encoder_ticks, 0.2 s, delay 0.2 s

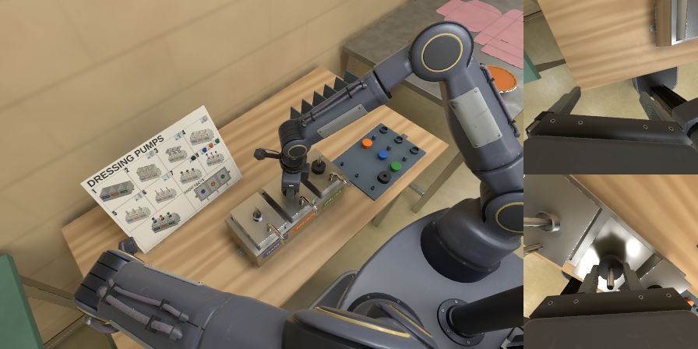R joints -19 56 14 90 -38 52 14, 461 25 164, 0 0 -100, 67 -74 0, 43. L joints 9 9 -25 101 -14 60 -47, 359 448 303, 0 0 -100, -35 -94 0, 110. Torso joints 588. Base. Camera 157 346 906, 45 -32 -83, -64 -76 -5
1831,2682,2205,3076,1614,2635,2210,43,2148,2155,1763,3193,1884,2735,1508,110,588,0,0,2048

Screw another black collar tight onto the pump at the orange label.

1734,2676,2067,3071,1753,2592,2710,30,2148,2156,1763,3193,1885,2734,1508,110,588,0,0,2048
